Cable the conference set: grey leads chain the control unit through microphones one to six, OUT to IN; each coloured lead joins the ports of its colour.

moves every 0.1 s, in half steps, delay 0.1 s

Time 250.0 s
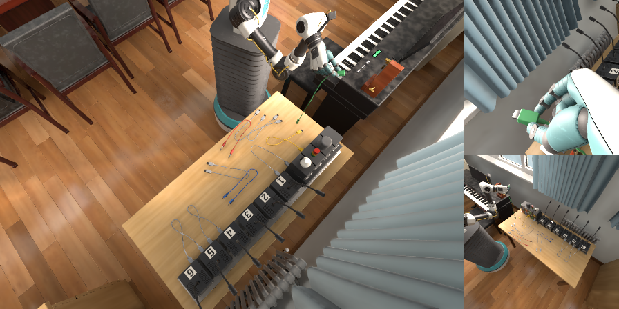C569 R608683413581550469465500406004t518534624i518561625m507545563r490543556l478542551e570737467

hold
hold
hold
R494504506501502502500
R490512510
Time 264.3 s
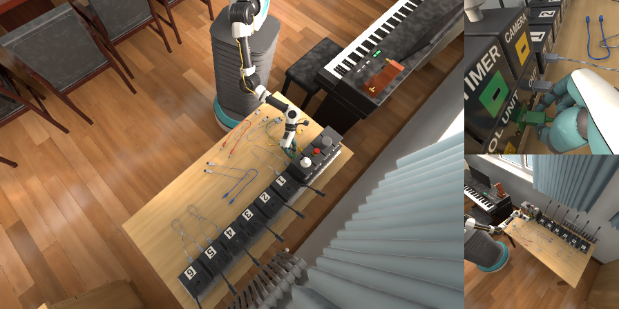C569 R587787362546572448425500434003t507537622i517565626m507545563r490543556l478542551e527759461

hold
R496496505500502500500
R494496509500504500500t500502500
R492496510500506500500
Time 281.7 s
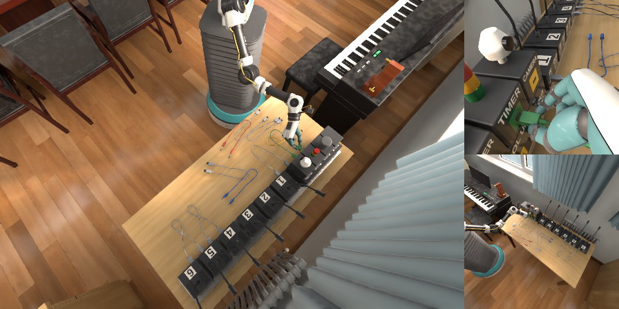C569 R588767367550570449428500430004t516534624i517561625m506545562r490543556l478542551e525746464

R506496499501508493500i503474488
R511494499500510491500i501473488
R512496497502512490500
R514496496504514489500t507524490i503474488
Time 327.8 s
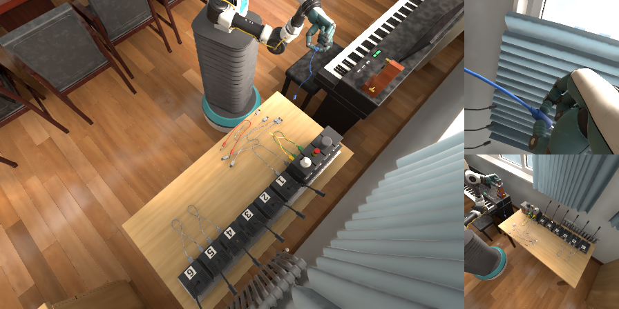C569 R581660418475547415596500471002t518534607i518557608m507545563r490543556l478542551e558708484

hold
hold
Rt501505498i501495497
hold
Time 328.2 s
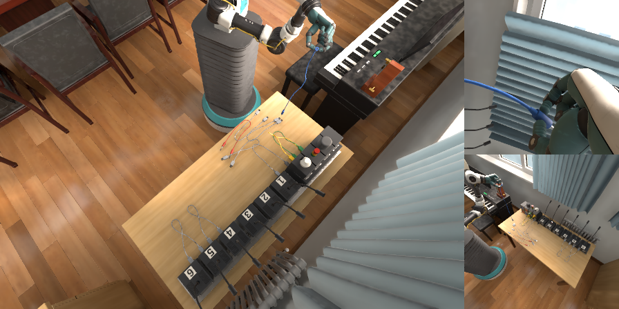C569 R581660418475547415596500471002t518534607i518557608m507545563r490543556l478542551e558708484

hold
hold
hold
hold
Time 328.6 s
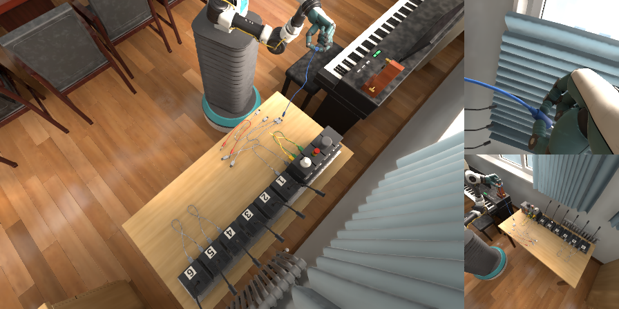C569 R581660418475547415596500471002t518534607i518557608m507545563r490543556l478542551e558708484

hold
hold
hold
hold
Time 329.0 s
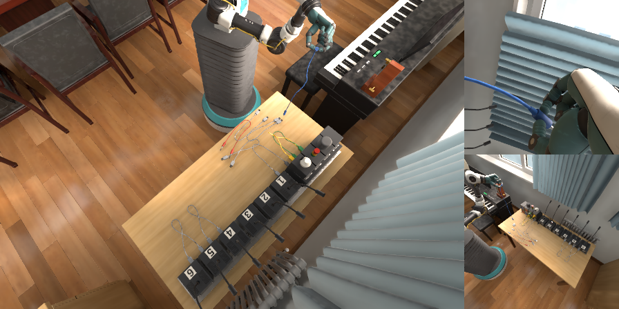C569 R581660418475547415596500471002t518534607i518557608m507545563r490543556l478542551e558708484

hold
hold
hold
hold
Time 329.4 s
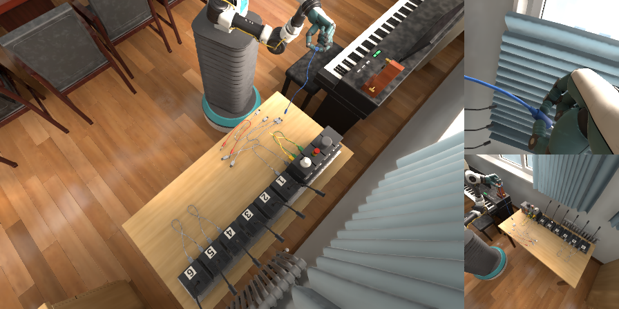C569 R581660418475547415596500471002t518534607i518557608m507545563r490543556l478542551e558708484

hold
hold
hold
hold
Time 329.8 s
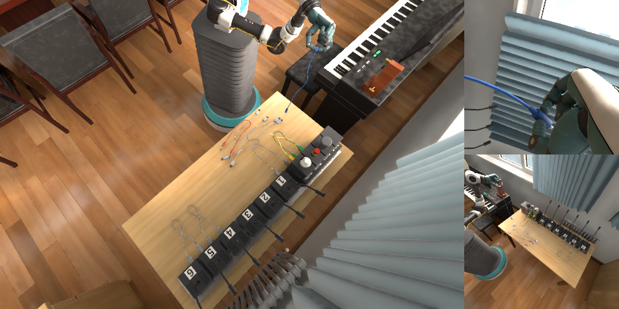C569 R581660418475547415596500471002t518534607i518557608m507545563r490543556l478542551e558708484

hold
hold
hold
hold
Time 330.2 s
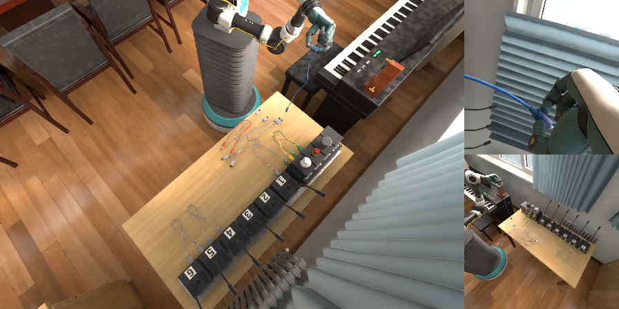C569 R581660418475547415596500471002t518534607i518557608m507545563r490543556l478542551e558708484

hold
hold
hold
hold
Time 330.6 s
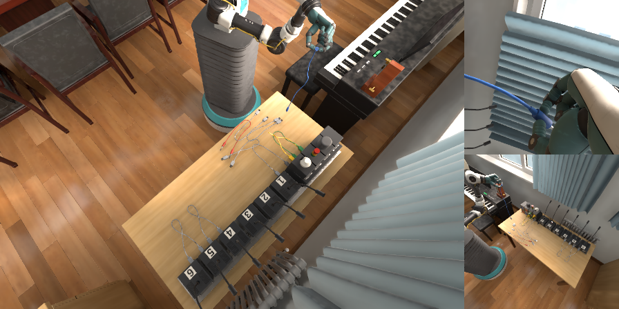C569 R581660418475547415596500471002t518534607i518557608m507545563r490543556l478542551e558708484

hold
hold
hold
hold
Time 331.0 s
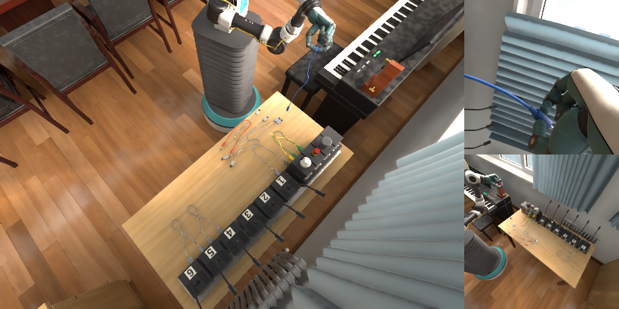C569 R581660418475547415596500471002t518534607i518557608m507545563r490543556l478542551e558708484

R501496502500498500500
R504498499500494500500
R510500493500488500500
R513504488500484500500
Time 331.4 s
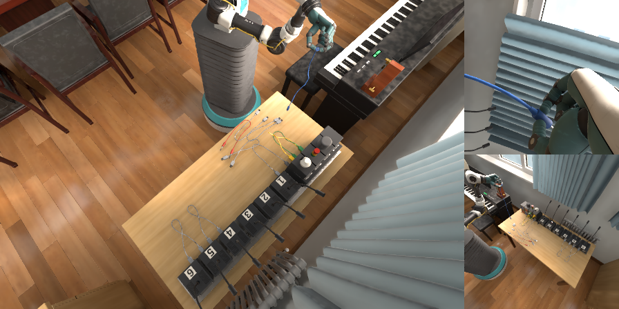C569 R582661417478547415597500475002t518534607i518557608m507545563r490543556l478542551e558708483

R520506480502476499500
R525508477502470499500
R529510469502464499500
R533510467502462499500
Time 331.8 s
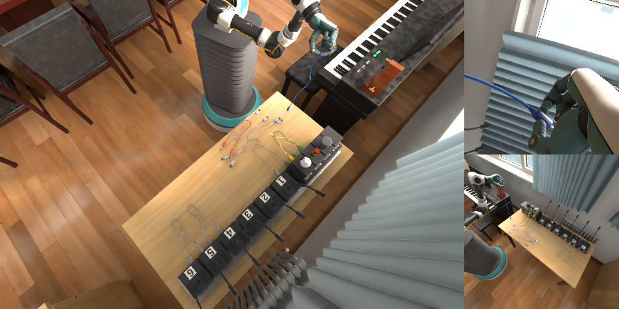C569 R587663412493548413600500492002t518534607i518557608m507545563r490543556l478542551e554709476

R534510465502460499500t500506497
R535512467501460502500t500507497i501494497
R535512467501460502500t500508496i501493496
R534514465502460499500t501509496i502492495
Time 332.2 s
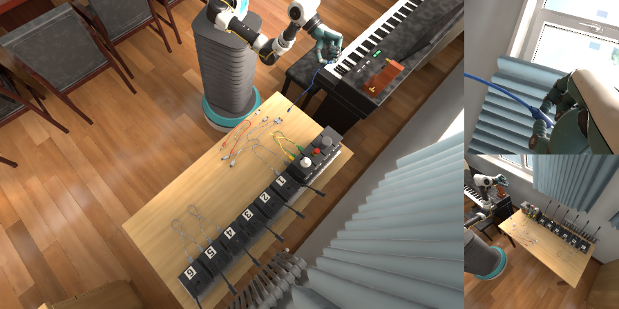C569 R595666405516549414598501518002t518534606i518557608m507545563r490543556l478542551e548710466

R534516465502460499500t501510495i502491494
R534524465503462500500t501511495i502490494
R529536472503466500500
R521544478503474500500
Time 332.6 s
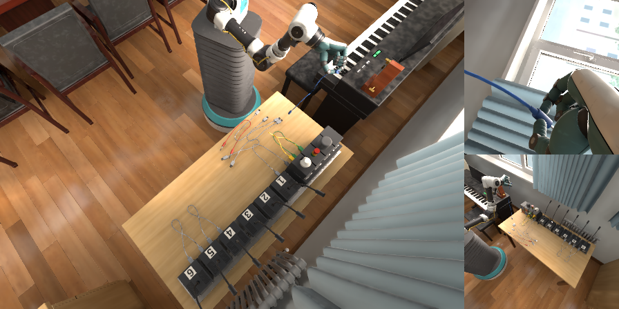C569 R602671398535551421591500541001t518535606i518557608m507545563r490543556l478542551e540710457

R513542488503482500500t501509496i502491495
R506528495t500505498i501494497
R501518504t500504498i501495497
R497514507500498500500
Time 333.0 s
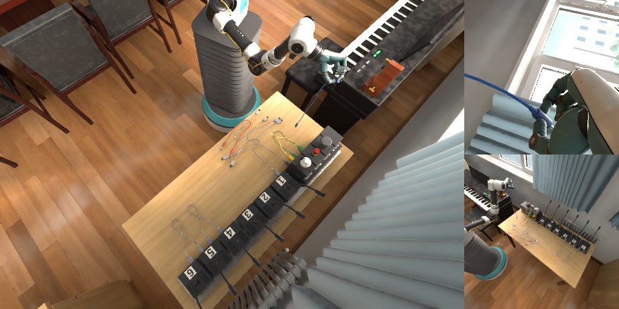C569 R604678396541552425588500548002t518534606i518557608m507545563r490543556l478542551e536714455

R497514507
R496512505503500500500
R497514507
R497514507
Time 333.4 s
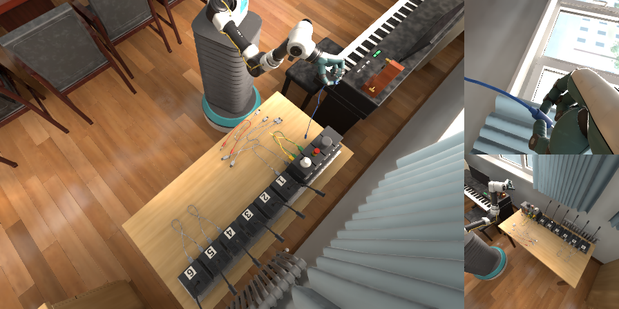C569 R604681397541553426587500549002t518534606i519557608m507545563r490543556l478542551e534716454

R497514507501500502500
R497512507
R496512508
R496512508
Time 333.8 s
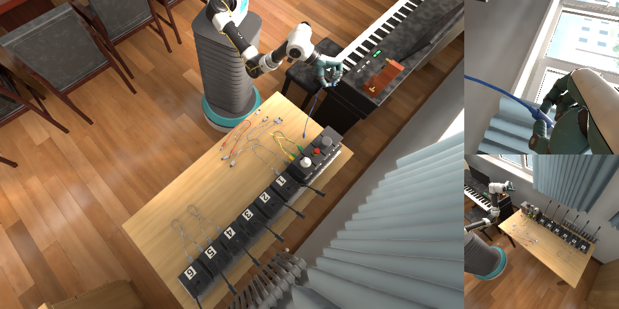C569 R604685397541554426587500549002t518534606i519557608m507545563r490543556l478542551e533719455

R497512507501500502500
R497514507
R497512507
R497512507503500500500
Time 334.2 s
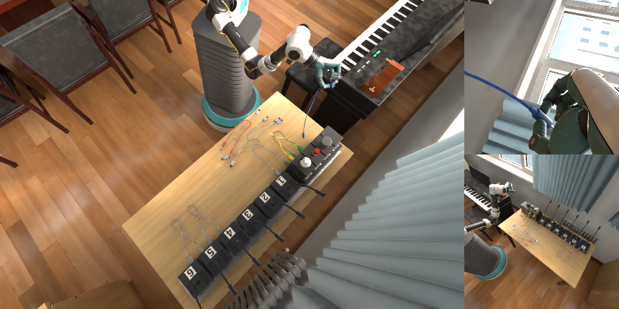C569 R603688398541554427587500549002t518534606i519557608m507545563r490543556l478542551e532721455

hold
R498502504500500500500
hold
hold
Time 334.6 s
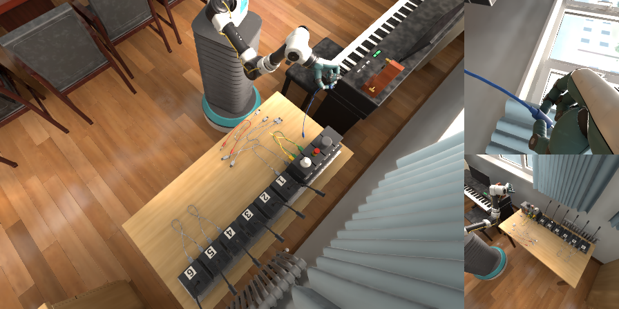C569 R603689398541555427587500549002t518534606i519557608m507545563r490543556l478542551e531722455

hold
hold
R491500514501498502500
R480508527501496502500
R462520547504494502500
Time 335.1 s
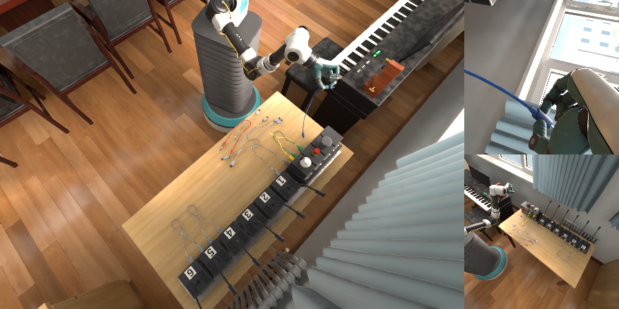C569 R602690399541555427587500549002t518534606i519557608m507545563r490543556l478542551e530724455

R449530562506490501500
R437538573507488503500t500506498
R432542579506486505500t500507497i501493496
R433542581506486505500t501508497
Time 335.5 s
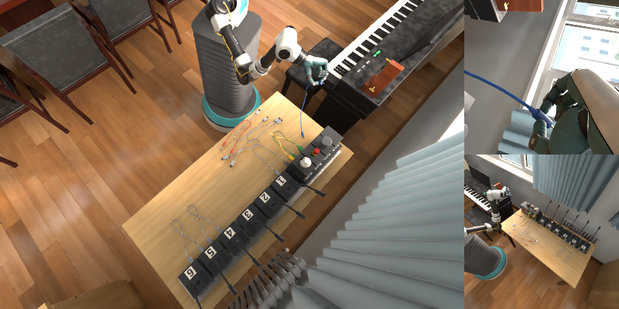C569 R592696411545558432584500554002t518534606i518557608m507545563r490543556l478542551e515733451

R433544581507486507500t501509496i502491495
R436548581509486506500t501510495i502490494
R442554577510486507500t501511495i502489493
R459570569511486509500
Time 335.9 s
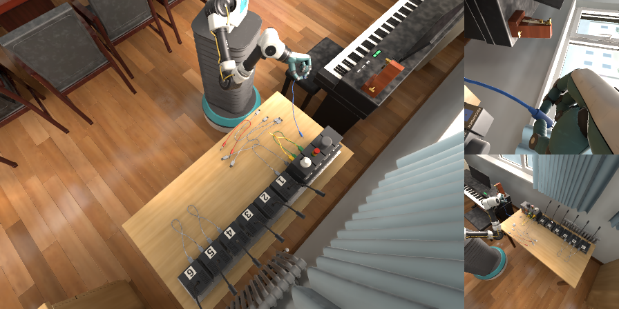C569 R580706425548562438579500561001t518535606i518557608m507545563r490543556l478542551e488735445

R478586555515486511500t501510495
R505598538517488513500
R524602520517490513500t501509496i502490494
R537604507515492514500t500506498i501493496
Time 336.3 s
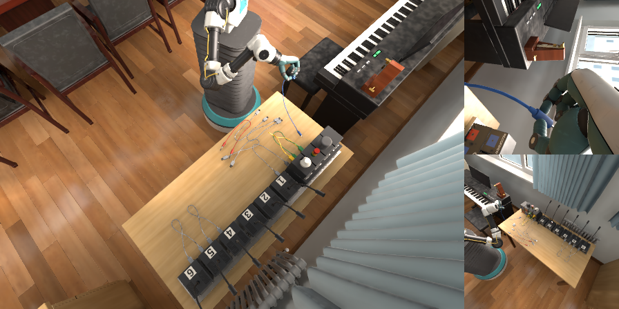C569 R576723435548570448574500568001t518535606i518557608m507545563r490543556l478542551e479740448

R540604503515492517500t500504499i501495497
R538600502515492517500t500505498i501494496
R538600502515492514500t501506497i502493496
R537602500515494514500t501505498i501494497
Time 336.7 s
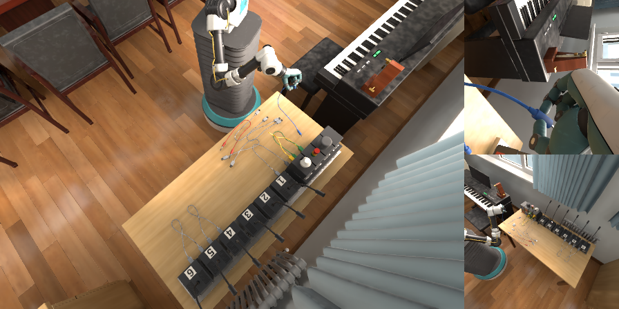C569 R584743435543580458570500571002t518534607i518557608m507545563r490543556l478542551e491752460

R537600500512494513500t501506497i501493496
R543598494511494515500t501507496i501492495
R547598486509494513500t501509496i502491495
R548592475511496512500i502490494
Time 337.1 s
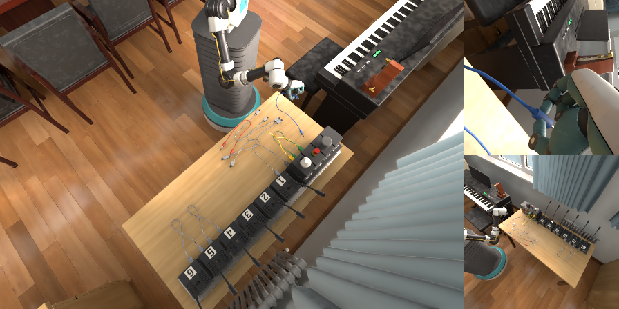C569 R591764435537587467567500575001t518535606i518557608m507545563r490543556l478542551e502757469

R549588465510498510500t501510495i502489493
R551584458509500509500
R553582454505500506500
R549576455504500505500
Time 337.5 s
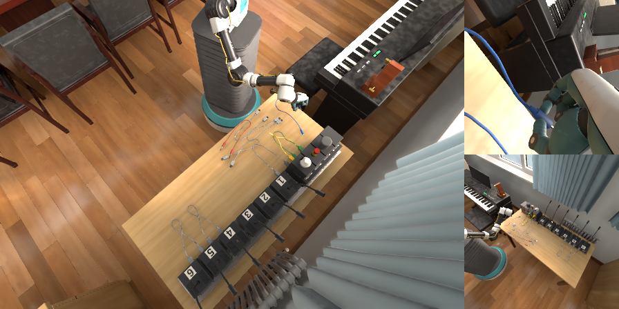C569 R601781428531591474565500576001t518535606i518557608m507545563r490543556l478542551e515752470

R542572459504500505500
R531560468
R524550478
R512532486498502501500
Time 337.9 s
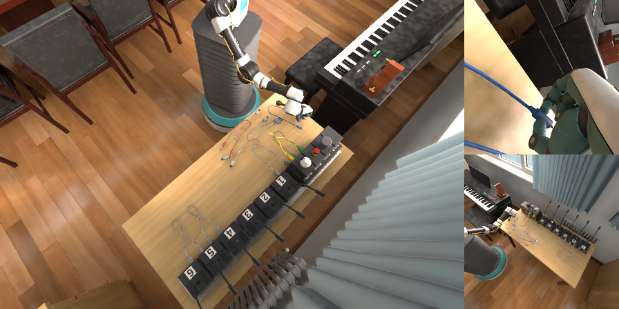C569 R609796421528593476565500576001t518535606i519557608m507545563r490543556l478542551e527743468

R505520494
Rt500509496i502491494
Rt500505498i501494496
Ri501494497
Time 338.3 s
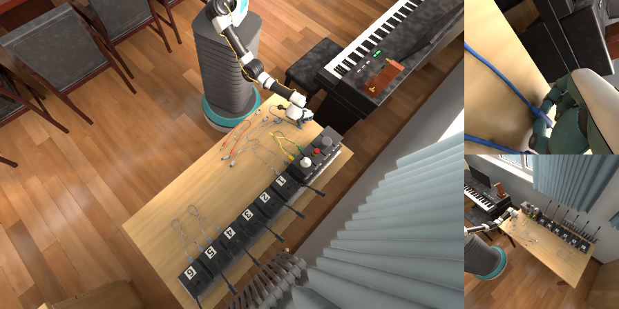C569 R610799419528593476566500575001t518535606i519557607m507545563r490543556l478542551e529740467

Rt500506498i501493496
Rt500507497i501492495
R500498503t500504499i501496498
Rt501500500i500499500
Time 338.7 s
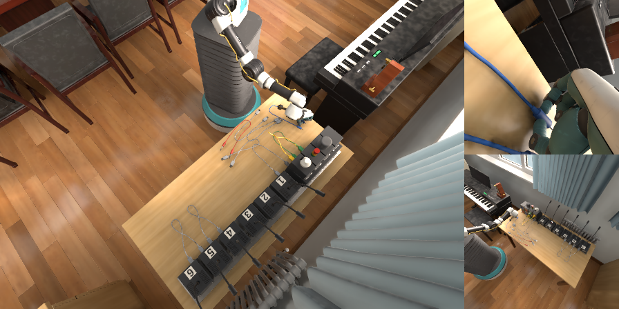C569 R610799419528593476566500575002t518534606i518557607m507545563r490543556l478542551e529740467

Rt500498500i500502500
Rt500495501i499504500
Rt499490501i499511500m500499503r500499502l500499501
Rt499490501i498512500m500499506r500496504l501497503
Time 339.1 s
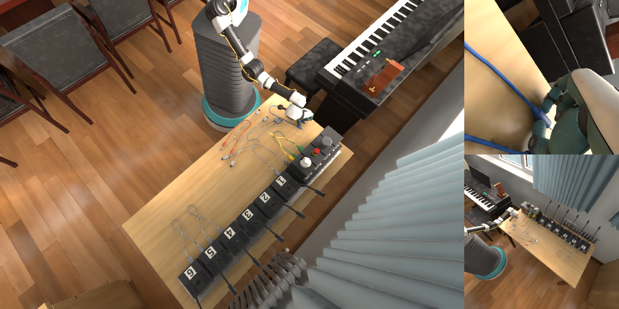C569 R610800419528593476566500575007t518531606i518560607m507545563r490543556l478542551e529740467

Rt499491501i499510500m500500506r500499505l500499504
Rt499495500i499506500m500500506r500499503l500499503
Rt500499499m499500506r500500506l501499506
Rt501505498i501496499m500500503r500499504l501499504
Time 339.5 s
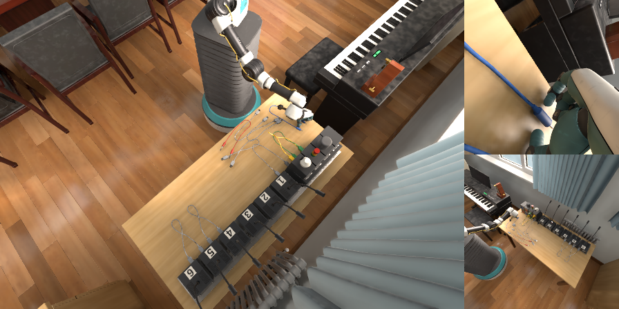C569 R610800419528593475566500575022t516521607i517572607m507544571r490541561l478540555e529740467

Rt501508498i501492498m500500498r500501500l501501500
R498494501t500509498i501491498r500500497l501500497
R498484504t500507499i501494499m500500497r500500497l501500497
R496466505t501506499i501495499m500500497r500500497l500500498
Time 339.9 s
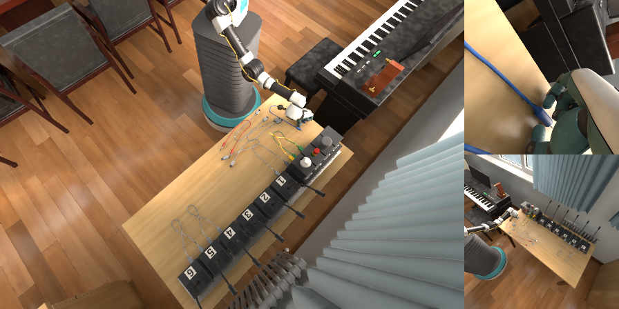C569 R610800419528593476566500575009t517530604i518564605m506544570r490541562l479539556e529741467

R488450514t500495502i499505502m500500502r500500502l499501503
R473438524m500500505
R461436535
R463448534r500500502
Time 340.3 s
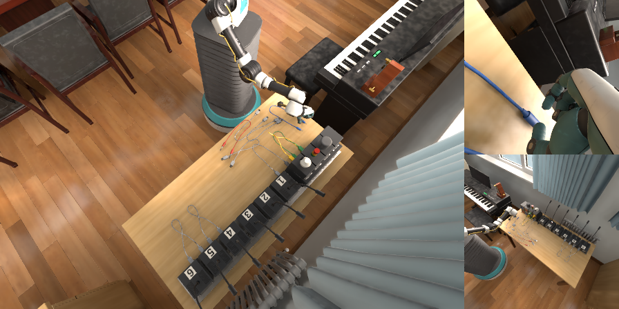C569 R607791422528593475566501575013t517527606i517567607m506544573r490540563l478540558e522748469

R474466526t500499500r500500502l501499501
R488484514
R496492505r500500501
hold
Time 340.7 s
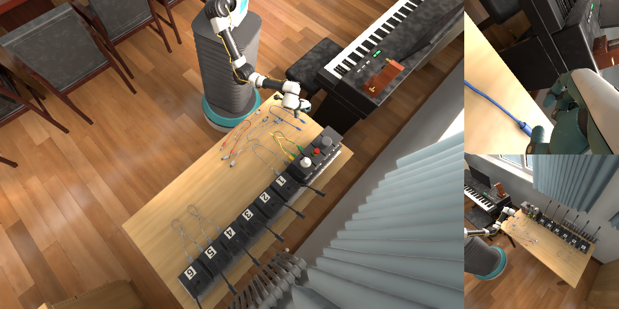C569 R603785426528593475566500575015t517526606i517568607m506544574r490540565l479539559e518751469

hold
hold
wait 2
R500496500
hold
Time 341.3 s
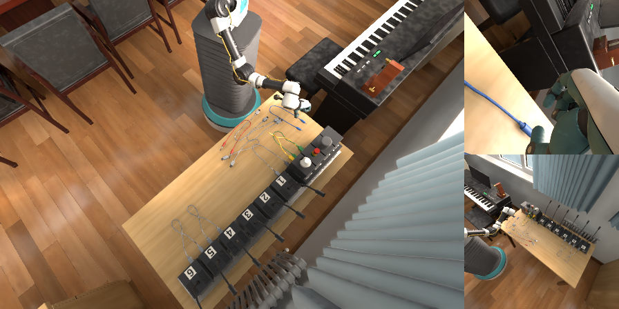C569 R603785425528593475566500575015t517526606i517568607m506544574r490540566l479539559e518751469

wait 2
Ri500500501
Rt501496506i499505508
Rt501485515i498518516
Rt499472517i498530515
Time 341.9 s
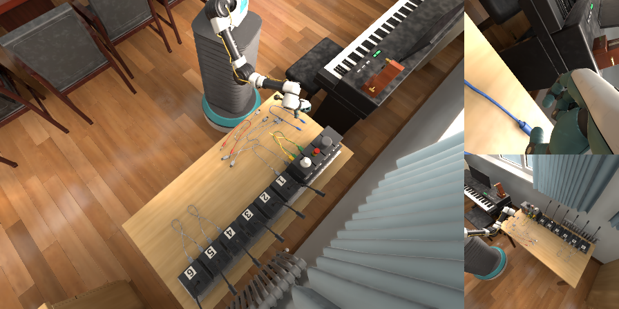C569 R603785425528593475566500575025t518520614i516577618m506544574r490540566l479539559e518750469

Rt498470510i499528506
Rt498479502
Rt499491499i501506499
Rt499496499
